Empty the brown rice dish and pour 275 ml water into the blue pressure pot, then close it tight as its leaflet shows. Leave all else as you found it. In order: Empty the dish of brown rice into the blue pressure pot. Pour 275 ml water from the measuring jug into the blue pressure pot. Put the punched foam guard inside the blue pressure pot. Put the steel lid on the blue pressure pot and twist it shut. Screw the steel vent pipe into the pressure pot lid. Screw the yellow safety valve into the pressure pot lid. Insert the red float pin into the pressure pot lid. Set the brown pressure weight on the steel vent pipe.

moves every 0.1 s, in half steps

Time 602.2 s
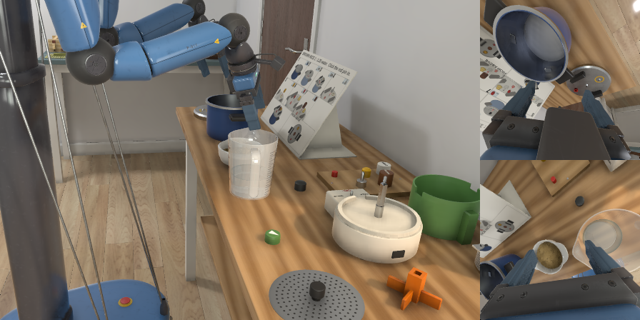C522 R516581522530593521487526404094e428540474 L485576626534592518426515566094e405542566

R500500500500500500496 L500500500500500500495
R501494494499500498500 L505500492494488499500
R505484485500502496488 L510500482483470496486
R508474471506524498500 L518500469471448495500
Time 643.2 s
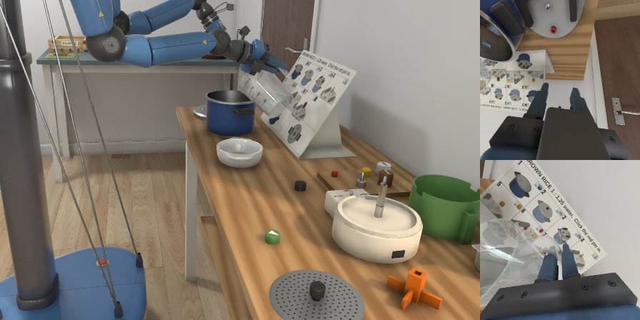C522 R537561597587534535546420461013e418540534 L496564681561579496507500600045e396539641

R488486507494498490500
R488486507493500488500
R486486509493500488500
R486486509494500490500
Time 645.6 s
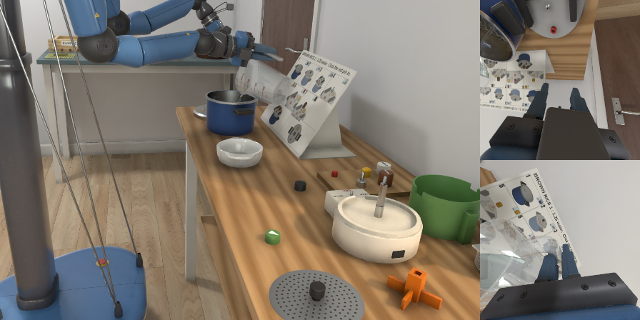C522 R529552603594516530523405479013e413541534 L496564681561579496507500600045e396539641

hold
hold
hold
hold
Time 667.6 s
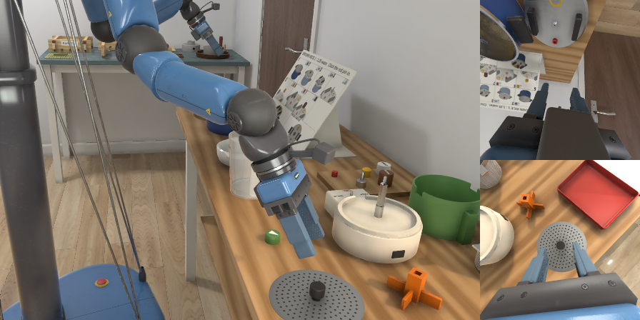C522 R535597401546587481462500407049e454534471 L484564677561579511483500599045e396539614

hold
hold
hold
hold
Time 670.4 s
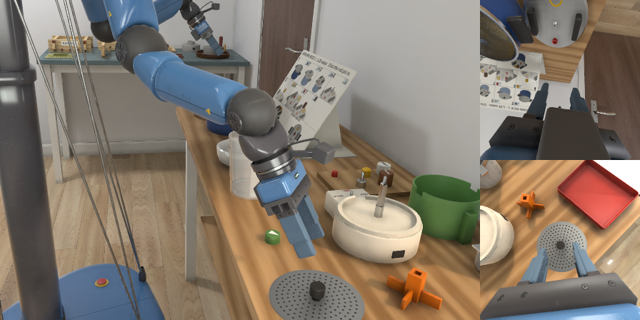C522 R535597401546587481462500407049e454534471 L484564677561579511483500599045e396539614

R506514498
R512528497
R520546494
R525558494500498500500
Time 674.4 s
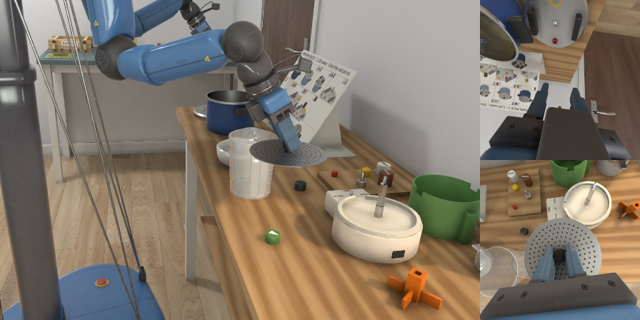C522 R531576465547587516534499406025e435542495 L484564677561579511483500599045e396539614

R483482608502466499500
R483488608502466499500
R482492611500466500500
R482496611500466500500
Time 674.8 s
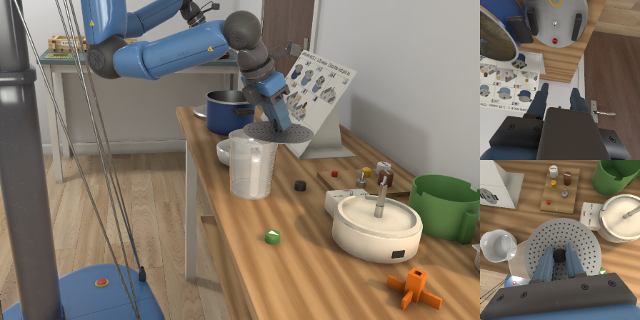C522 R527573489541587527556499417025e430542499 L484564677561579511483500599045e396539614

R483498608502466499500
R481498609503466501500
R481498609503466501500
R481500609502466499500
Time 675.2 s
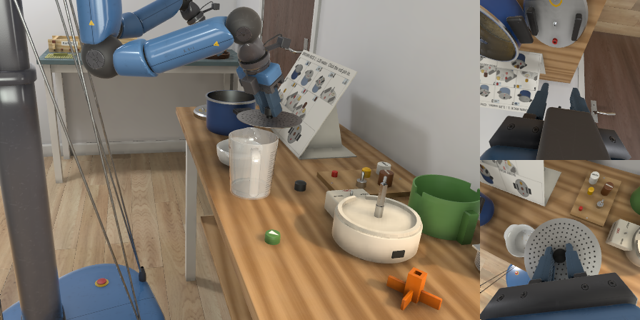C522 R523573513533587537575500434025e427542499 L484564677561579511483500599045e396539614

R481500612502464499500
R480498610502466499500
R480498610501466502500
R480500610501468502500
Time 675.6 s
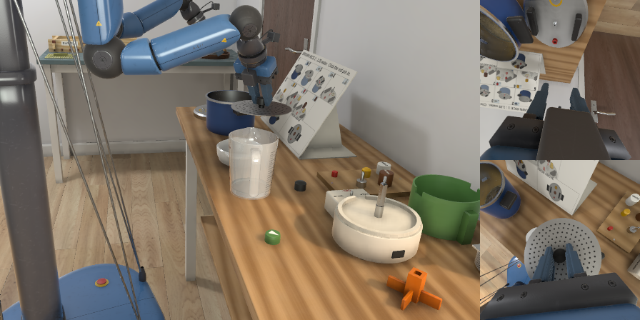C522 R518573537522587544589500455025e429542499 L484564677561579511483500599045e396539614

R479502608502468499500
R477502607502470499500
R476502608503470501500
R476502608503472501500
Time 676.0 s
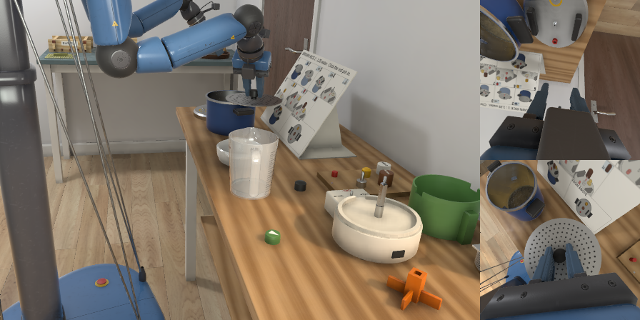C522 R514573560512587548597500477025e435542502 L484564677561579511483500599045e396539614

R473504607500472500500
R473504607500474500500
R473504607503474501500
R472506605503474501500
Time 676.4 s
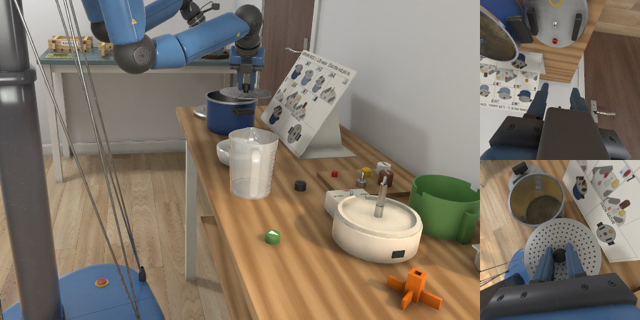C522 R508574583502587549600500497025e443541509 L484564677561579511483500599045e396539614

R472506605502476499500
R472506605502476499500
R470506606501476502500
R472506605501476502500
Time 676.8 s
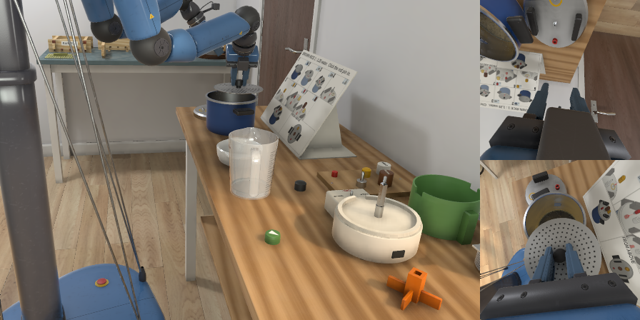C522 R502576605492587549599500515025e450537521 L484564677561579511483500599045e396539614

R471506604502476499500
R476518589502480499500
R482534568502484499500
R488536541
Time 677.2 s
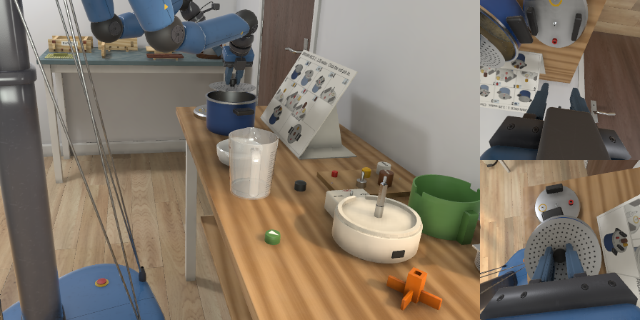C522 R497581624485587547595500530025e456531534 L484564677561579511483500599045e396539614

R495530515500496500500
R499518503
hold
hold
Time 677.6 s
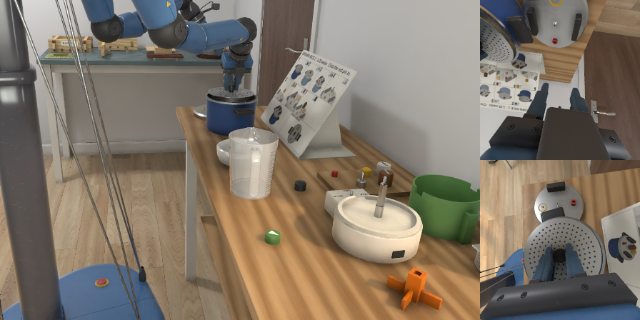C522 R496585626484587547595500532025e456530536 L484564677561579511483500599045e396539614

hold
hold
hold
hold
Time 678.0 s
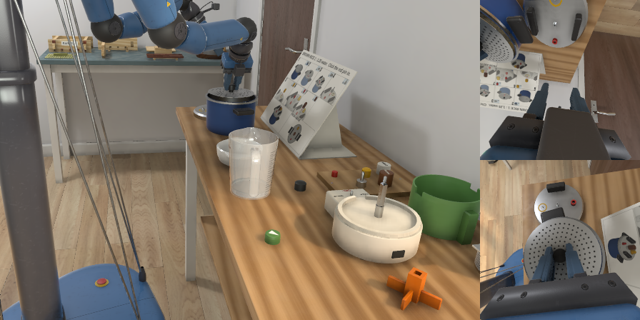C522 R496585626484587547595500532025e456530536 L484564677561579511483500599045e396539614

hold
hold
hold
hold
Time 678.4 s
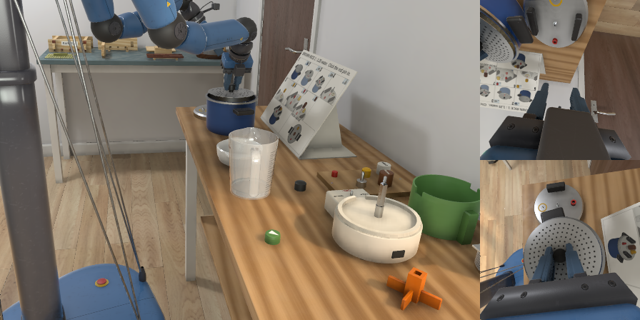C522 R496585626484587547595500532025e456530536 L484564677561579511483500599045e396539614

hold
hold
hold
hold
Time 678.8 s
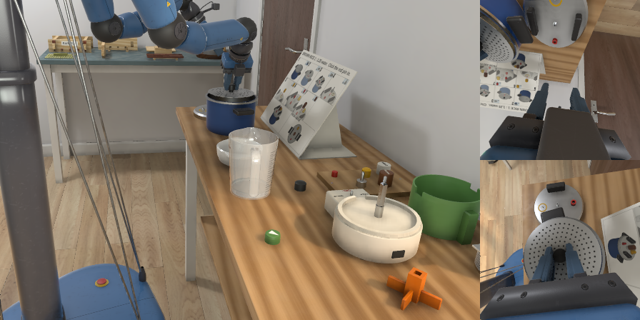C522 R496585626484587547595500532025e456530536 L484564677561579511483500599045e396539614

hold
hold
hold
hold
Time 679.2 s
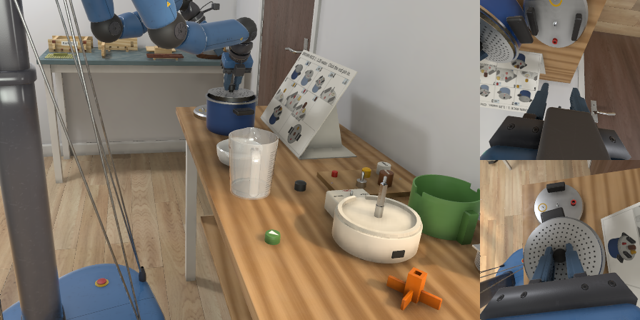C522 R496585626484587547595500532025e456530536 L484564677561579511483500599045e396539614

hold
hold
hold
hold
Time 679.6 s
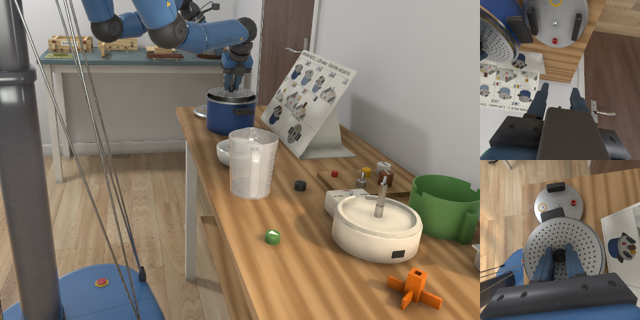C522 R496585626484587547595500532025e456530536 L484564677561579511483500599045e396539614

hold
hold
hold
hold
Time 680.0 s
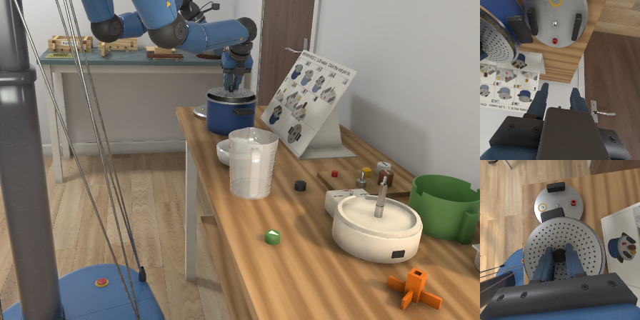C522 R496585626484587547595500532025e456530536 L484564677561579511483500599045e396539614

hold
hold
hold
hold
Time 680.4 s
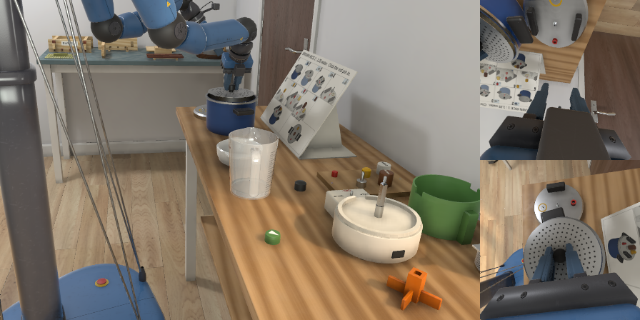C522 R496585626484587547595500532025e456530536 L484564677561579511483500599045e396539614

hold
hold
hold
hold
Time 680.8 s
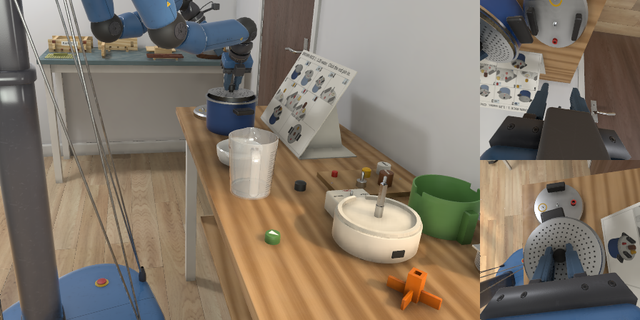C522 R496585626484587547595500532025e456530536 L484564677561579511483500599045e396539614

hold
hold
hold
hold
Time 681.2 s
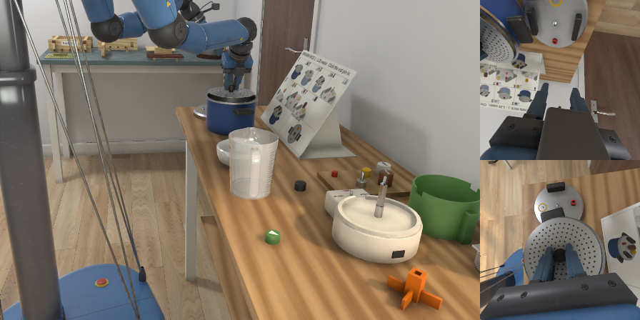C522 R496585626484587547595500532025e456530536 L484564677561579511483500599045e396539614

hold
hold
hold
hold
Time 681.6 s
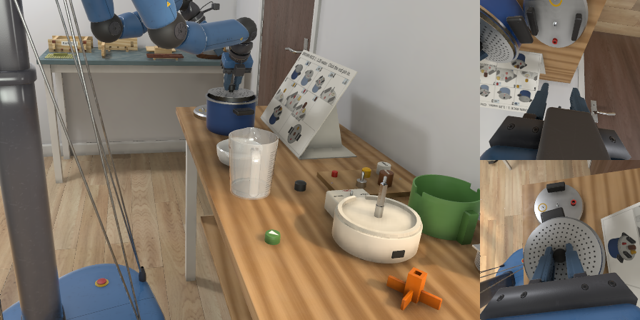C522 R496585626484587547595500532025e456530536 L484564677561579511483500599045e396539614

hold
hold
hold
hold
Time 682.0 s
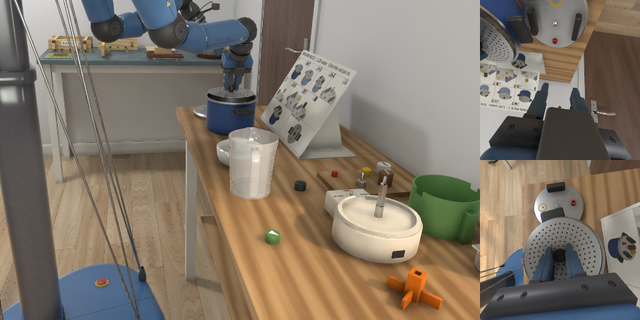C522 R496585626484587547595500532025e456530536 L484564677561579511483500599045e396539614

hold
hold
hold
hold
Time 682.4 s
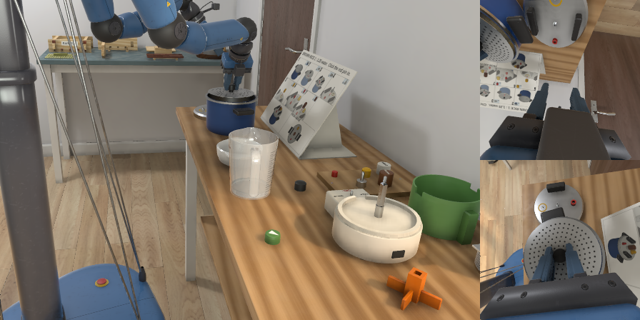C522 R496585626484587547595500532025e456530536 L484564677561579511483500599045e396539614

hold
hold
hold
R503510498
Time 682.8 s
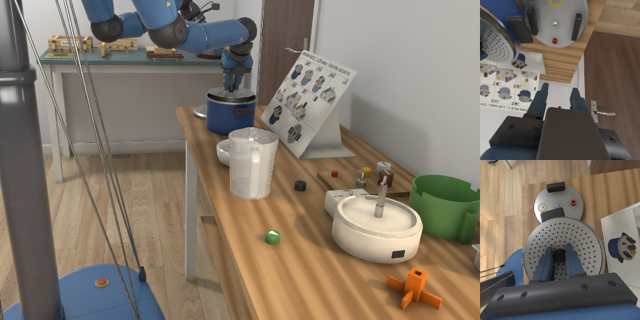C522 R496585626484587547595500532025e456530536 L484564677561579511483500599045e396539614

R504524495
R502534496
R502538499
R500536500
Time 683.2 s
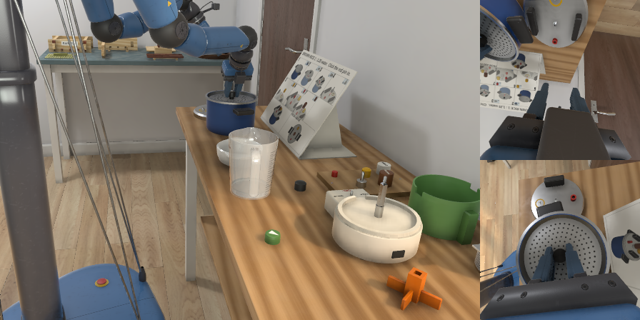C522 R497592626484587547595500532025e457529536 L484564677561579511483500599045e396539614

R500534500
R500528500
R500522500502500499517
R500512500
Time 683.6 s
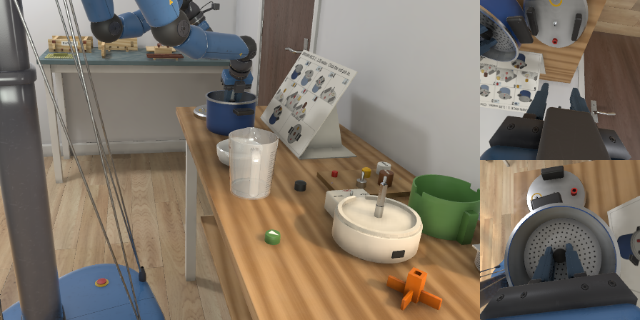C522 R497599626484587547595500532025e458528537 L484564677561579511483500599045e396539614

hold
hold
hold
hold
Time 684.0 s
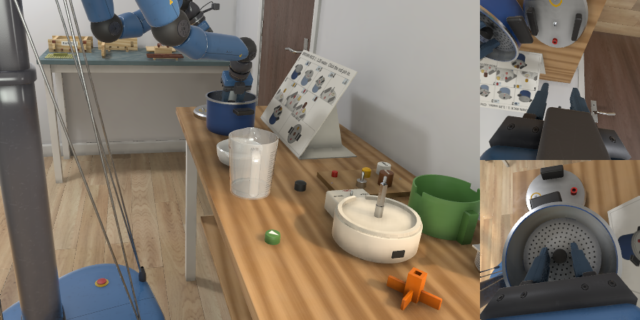C522 R497600626484587547595500532042e458528537 L484564677561579511483500599045e396539614

hold
hold
R499480498
R499458498
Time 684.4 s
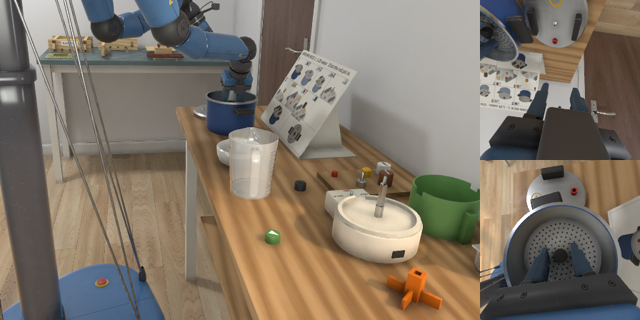C522 R497598626484587547595500532042e458529537 L484564677561579511483500599045e396539614

R501436497
R503422493501500502509
R512426474511498507500
R523442450523496509520
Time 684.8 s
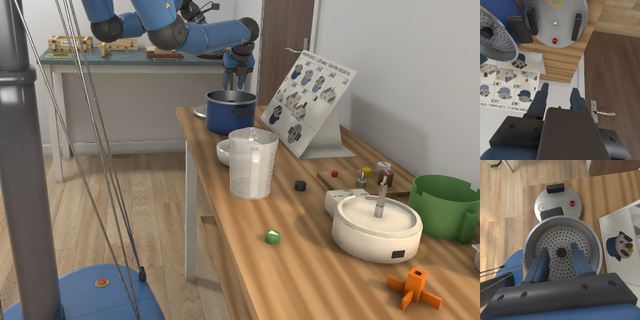C522 R498583623483585551595500532042e456531533 L484564677561579511483500599045e396539614

R531468433529494512500
R534490426533494515530
R536500425535494514500
R535504428535492514540
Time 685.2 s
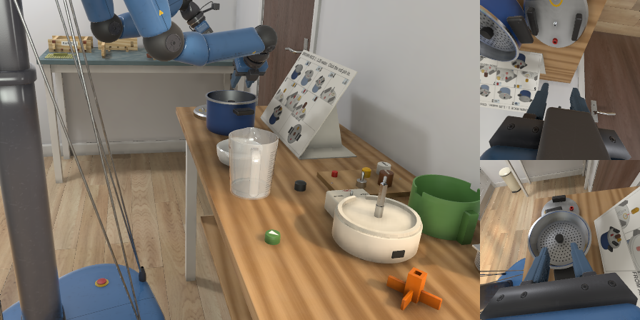C522 R505578608473568568593500536042e457535520 L484564677561579511483500599045e396539614

R530516436533492515540
R525530449532494513540
R514536470524496508530
R504534488513498506500
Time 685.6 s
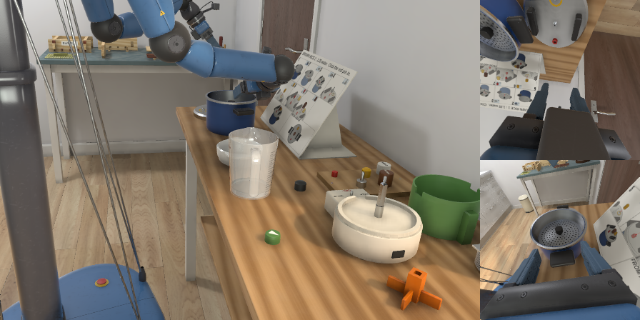C522 R510584597464548580591500541084e462534516 L484564677561579511483500599045e396539614

R501520497507498503500
hold
hold
R497500499
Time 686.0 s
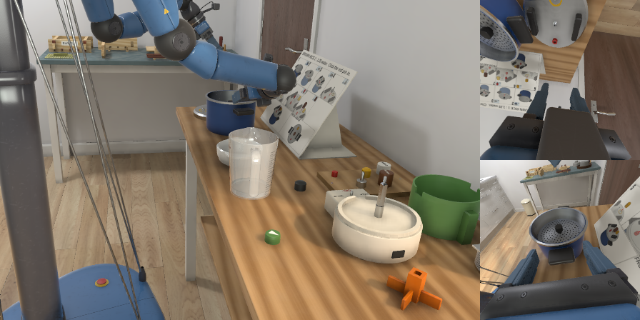C522 R510586596463545581591499541086e464533516 L484564677561579511483500599045e396539614

hold
hold
hold
hold
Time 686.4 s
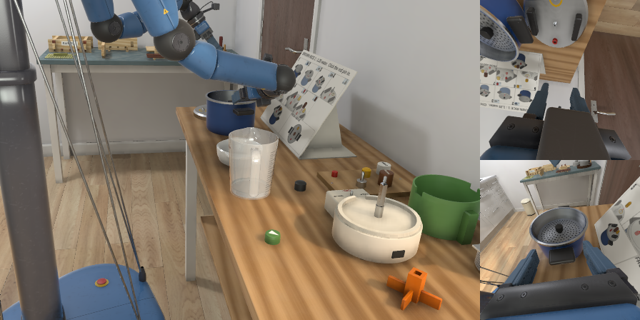C522 R510587596463545581591500541086e464533516 L484564677561579511483500599045e396539614

R500500500
hold
hold
hold
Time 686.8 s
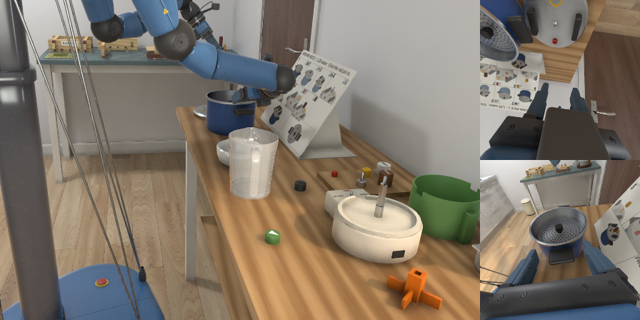C522 R510587596463545581591500541086e464533516 L484564677561579511483500599045e396539614

hold
hold
hold
hold
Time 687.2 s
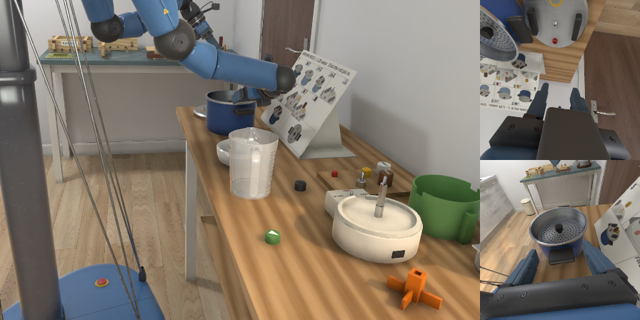C522 R510587596463545581591500541086e464533516 L484564677561579511483500599045e396539614

hold
hold
hold
hold
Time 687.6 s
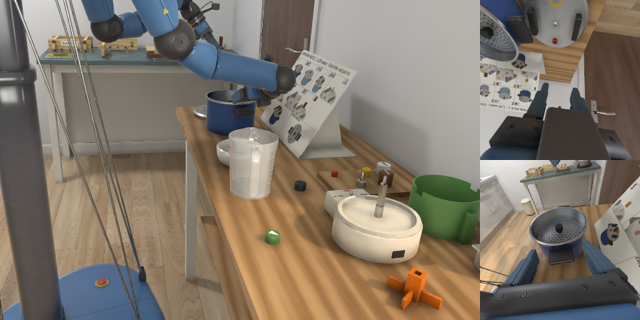C522 R510587596463545581591500541086e464533516 L484564677561579511483500599045e396539614

hold
hold
hold
hold
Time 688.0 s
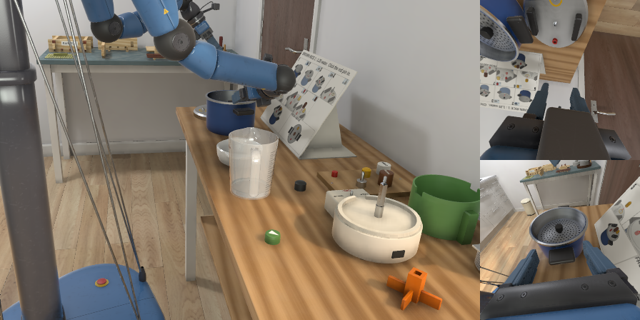C522 R510587596463545581591500541086e464533516 L484564677561579511483500599045e396539614

hold
hold
hold
hold
